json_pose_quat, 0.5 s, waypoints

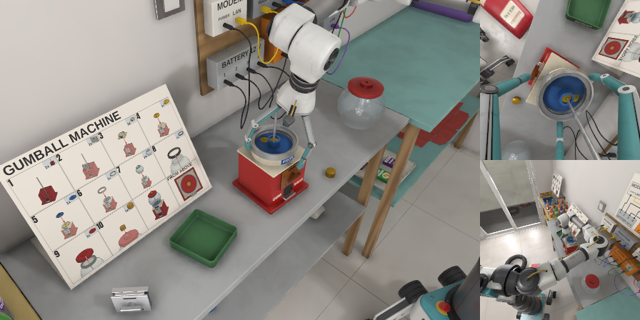R 563 -366 155, 10 -23 -97, 38 -89 25, 138, tips 0 -76 200, 65 38 200, -65 37 200. Base. Camera 910 318 802, -25 -69 -68, -94 34 0
{"arm": {"position": [0.563, -0.366, 0.155], "rotation": [0.123, 0.972, 0.198, 0.025], "gripper": 0.138, "thumb": [0.000, -0.076, 0.200], "index": [0.065, 0.038, 0.200], "middle": [-0.065, 0.037, 0.200]}, "base": [0.000, 0.000, 0.000]}

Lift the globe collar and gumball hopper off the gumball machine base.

{"arm": {"gripper": 0.118, "thumb": [0.000, -0.052, 0.200], "index": [0.064, 0.037, 0.200], "middle": [-0.061, 0.035, 0.200]}}
